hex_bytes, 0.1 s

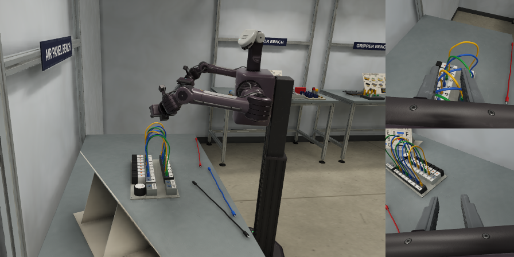R -79 396 2068, -52 47 -71, -81 0 59, 33. L -146 397 1455, -36 47 80, 91 0 41, 33. Base. Camera 742, 2 30 95, 100 -5 0

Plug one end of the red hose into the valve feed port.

7FD8027FD800800800B29802802803800800800B308137B5759
